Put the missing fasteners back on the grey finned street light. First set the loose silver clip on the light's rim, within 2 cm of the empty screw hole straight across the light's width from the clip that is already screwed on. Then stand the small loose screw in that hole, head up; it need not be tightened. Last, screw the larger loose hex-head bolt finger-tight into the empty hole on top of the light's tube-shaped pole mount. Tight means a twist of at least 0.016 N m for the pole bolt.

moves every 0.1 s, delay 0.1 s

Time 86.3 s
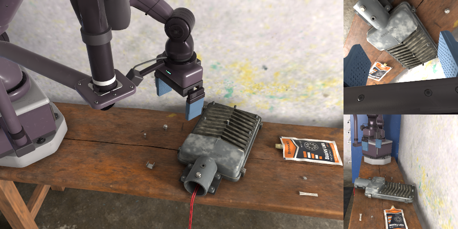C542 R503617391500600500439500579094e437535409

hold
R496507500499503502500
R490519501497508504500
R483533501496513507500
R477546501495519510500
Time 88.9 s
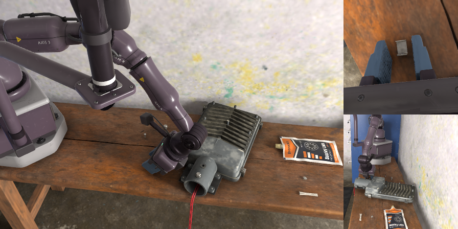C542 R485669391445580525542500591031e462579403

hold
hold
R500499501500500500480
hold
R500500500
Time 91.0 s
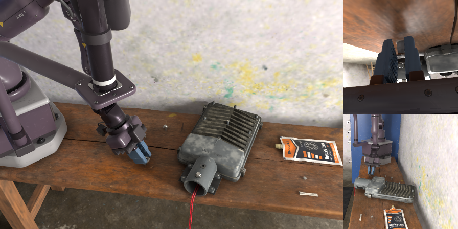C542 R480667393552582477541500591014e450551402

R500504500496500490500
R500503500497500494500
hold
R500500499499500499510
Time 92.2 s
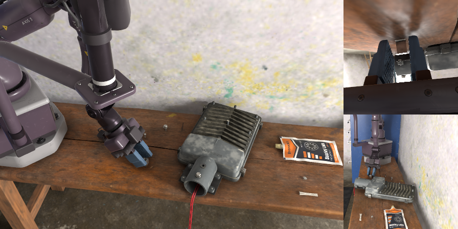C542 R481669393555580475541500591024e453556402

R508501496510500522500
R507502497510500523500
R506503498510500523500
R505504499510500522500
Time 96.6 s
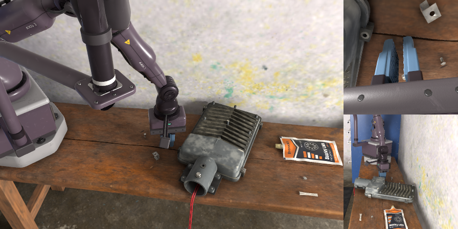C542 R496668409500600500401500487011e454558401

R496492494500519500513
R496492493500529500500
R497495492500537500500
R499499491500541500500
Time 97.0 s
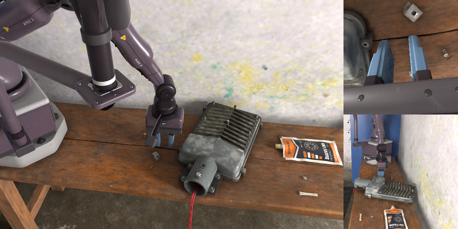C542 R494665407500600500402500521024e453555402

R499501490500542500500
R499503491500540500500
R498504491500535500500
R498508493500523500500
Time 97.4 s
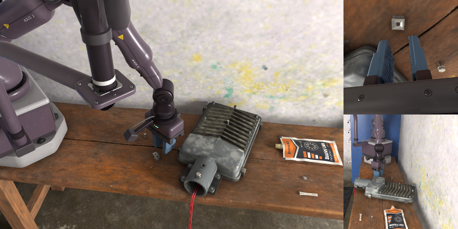C542 R494666403500600500432500574024e453554405

R498512496500512500500
R498511498
R499509499500501500500
hold
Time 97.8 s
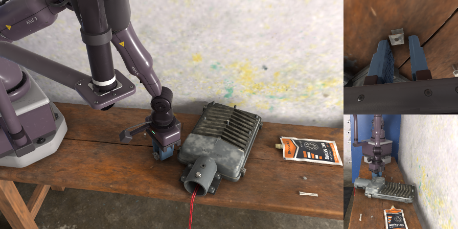C542 R493670401500600500446500584024e455557406

R500501500
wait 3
R499500500
hold
hold
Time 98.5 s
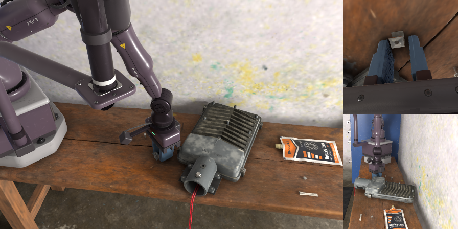C542 R493671401500600500446500584024e455558406

R500500500500500500487
hold
hold
hold
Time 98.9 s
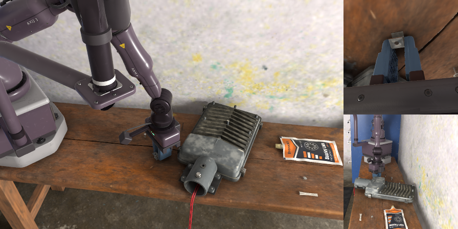C542 R493671401500600500446500584014e455558406

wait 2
R500498500
R500496500
R501494502500494500500
R502494505500486500500
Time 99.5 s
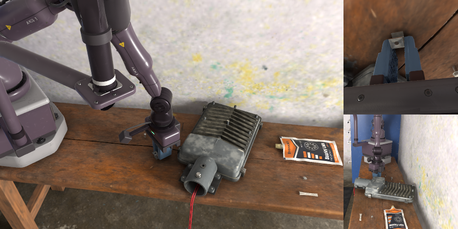C542 R493670401500600500445500583014e455557406

R503496508500475500500
R503498510500465500500
R504499511500460500500
R504500511500459500500
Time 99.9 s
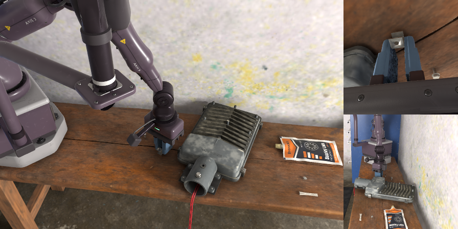C542 R494668405500600500415500553014e454556405

R503500510500460500500
R503499509500461500500
R503499506500468499500
R502500504500477499500
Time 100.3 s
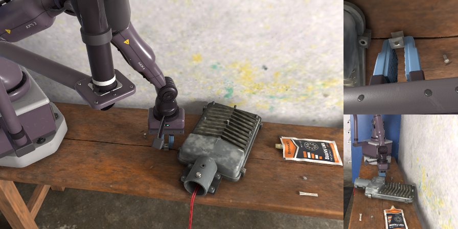C542 R496668409500600500400500495014e454557402

R500500503500488500500
hold
R500500500
hold
R500500500500499500500
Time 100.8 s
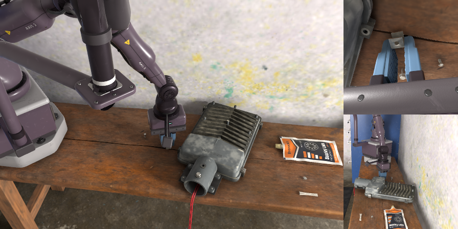C542 R496668410500600500402500480014e454558401

R500500500500493500500
R500501499500486500500e500500502
R500501498500478500500e501500503
R500501498500471500500e501500502
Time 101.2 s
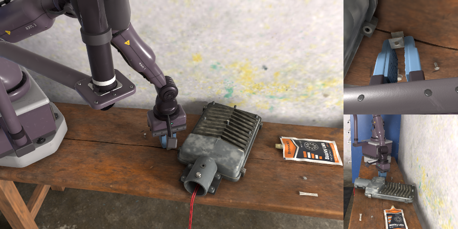C542 R496668410500600500406500465014e454558401

R500501496500468500500e500501500
R501501496500468500500e500501499
R501501496500469500500e501502499
R502501496500471500500e501502498
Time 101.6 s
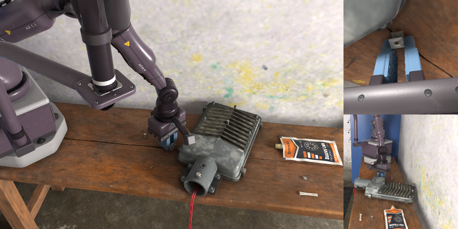C542 R496669408500600500433500426014e454558401

R503502496500478500500
R504502497500487500500
R503502498500494500500
R502503499
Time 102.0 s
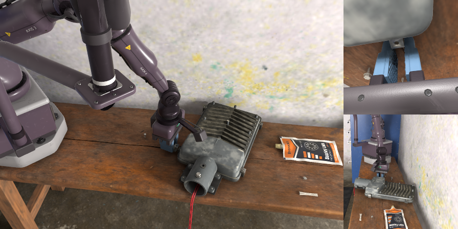C542 R497670407500600500457500410014e454559399

R501503499
hold
R500501500
hold
hold
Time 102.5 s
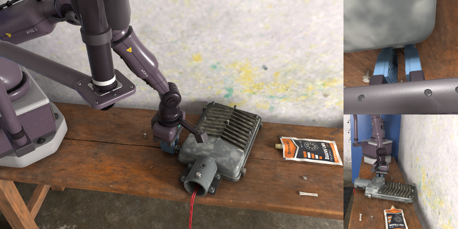C542 R498671406500600500457500410014e455561399

R500500500
R501500500
R502500499
R502500499
R503500498
R503500498
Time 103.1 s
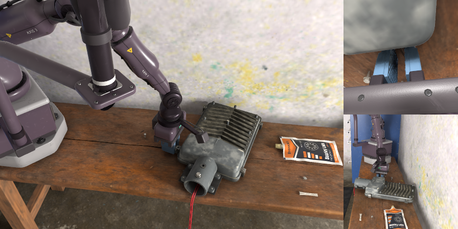C542 R498671406500600500457500410014e455561399

R503500499
hold
hold
hold
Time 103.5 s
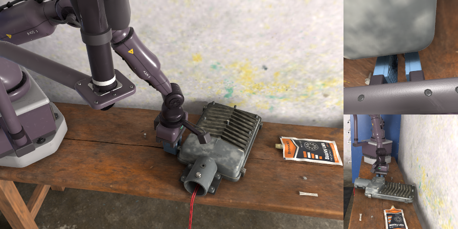C542 R500671405500600500457500410014e455561399

R500500500500500500505
hold
hold
hold
R499500500
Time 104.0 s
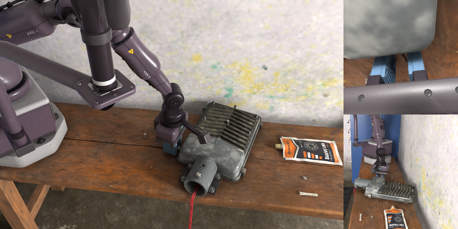C542 R500671405500600500457500410019e455562399

R498500500
R498500501
R498500501
R498500501
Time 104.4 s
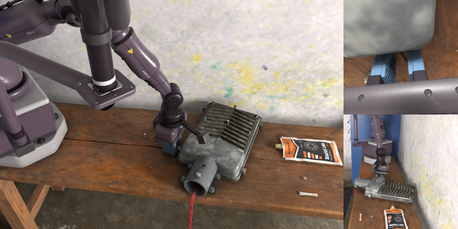C542 R499671406500600500457500410019e455561399

hold
R500500500500500500489
R500500500
hold
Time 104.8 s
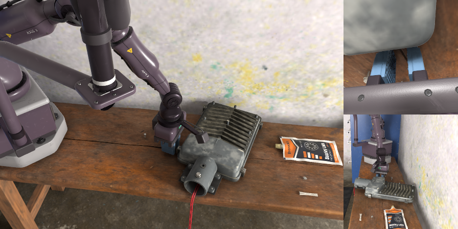C542 R498671406500600500457500410015e455561399

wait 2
R501500499
R503500499
R503500499
R502500499
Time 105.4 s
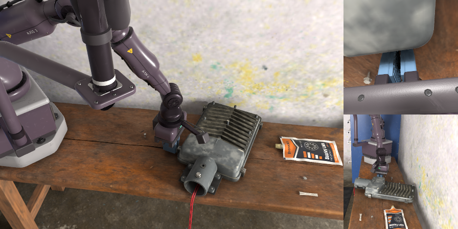C542 R499671406500600500457500410005e455561399

hold
hold
R498500501
R497498502
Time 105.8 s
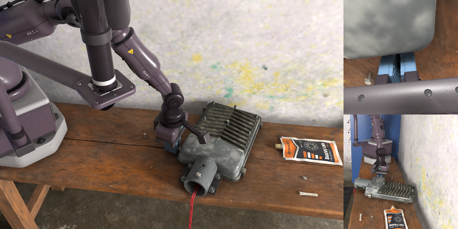C542 R499671405500600500457500410005e455561399

R496495502
R496489502500500500517
R497482501e493484507
R499482500500505500500
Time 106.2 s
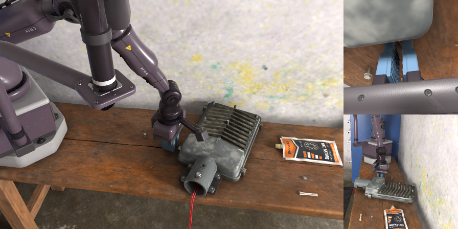C542 R498668406500600500457500410020e454559399

R499490500500513500500
R500495499500523500500
R501495498500532500500
R502494498500538500500
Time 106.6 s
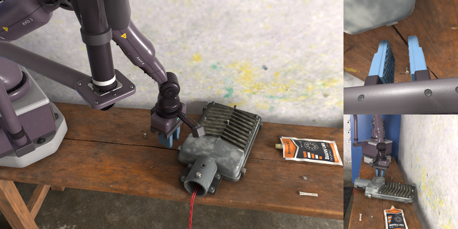C542 R497663406500600500440500420022e452554402

R503494498500540501500
R504495499500536500500
R504496499500527500500
R503497499500517500500
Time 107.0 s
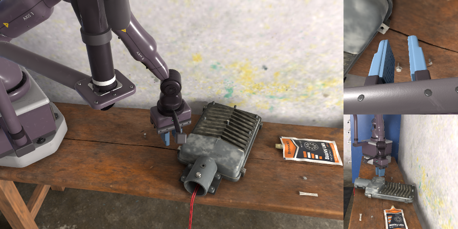C542 R499660405500600500406500465022e452552407

hold
hold
hold
R493502505500500500500
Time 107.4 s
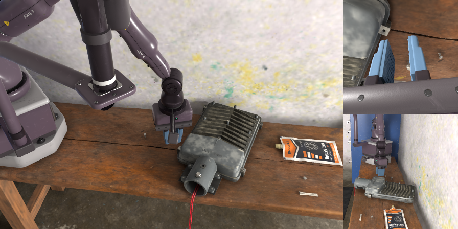C542 R499660405500600500402500480022e452552408

R486504511
R478506517
R473507522
R470507524
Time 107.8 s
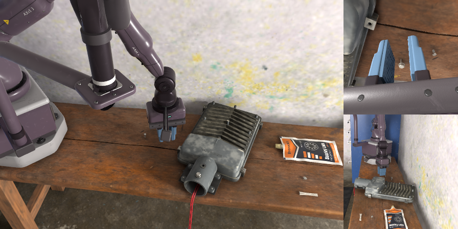C542 R494661409500600500402500480022e451550411

R470507523
R476506518
R483504513
R491502507
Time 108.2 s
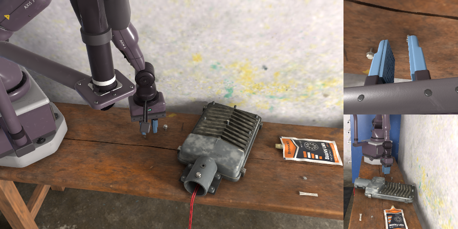C542 R481664419501600500402500480022e450547417

hold
hold
hold
R500503501
R499506503
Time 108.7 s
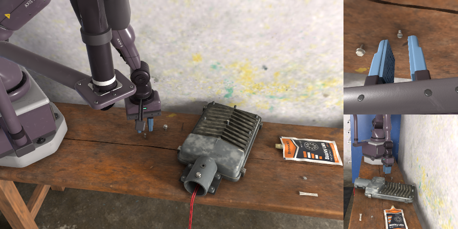C542 R479665421500600500402500480022e450547418

R499509504
R499511503
R500509502
R500506501
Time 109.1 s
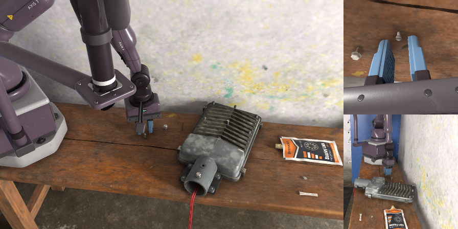C542 R479668422500600500402500480022e452550419

R500503500
hold
hold
R500500500500500500484
